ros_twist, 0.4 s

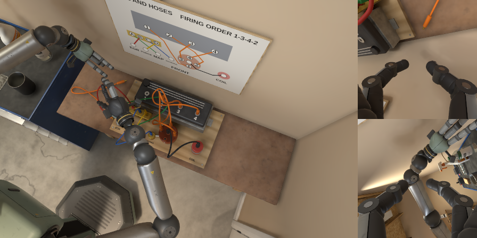R 627 14 419, 42 91 1, -32 16 -93, 27, tips 0 -23 145, 23 102 129, 0 21 146, -23 102 129. L 756 203 228, 26 -37 -89, 31 91 -29, 26, tips 0 23 145, 23 -102 129, 0 -21 147, -23 -102 130. Base. Camera 435 -447 1309, 25 16 -96, 54 -84 0

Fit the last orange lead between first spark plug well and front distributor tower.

right_twist: {linear: {x: 0.000, y: -0.003, z: 0.000}, angular: {x: 0.00, y: 0.00, z: 0.00}}
right_gripper: {position: 0.027}
right_thumb: {thumb_x: 0.000, thumb_y: 0.000, thumb_z: 0.000}
right_index: {index_x: 0.000, index_y: 0.000, index_z: 0.000}
right_middle: {middle_x: 0.000, middle_y: 0.000, middle_z: 0.000}
right_ring: {ring_x: 0.000, ring_y: 0.000, ring_z: 0.000}
left_twist: {linear: {x: 0.043, y: -0.081, z: -0.216}, angular: {x: 0.62, y: -0.08, z: -0.71}}
left_gripper: {position: 0.026}
left_thumb: {thumb_x: 0.000, thumb_y: 0.000, thumb_z: 0.000}
left_index: {index_x: 0.000, index_y: 0.000, index_z: 0.000}
left_middle: {middle_x: 0.000, middle_y: 0.000, middle_z: 0.000}
left_ring: {ring_x: 0.000, ring_y: 0.000, ring_z: 0.000}
cmd_vel: {linear: {x: 0.000, y: 0.000}, angular: {z: 0.000}}
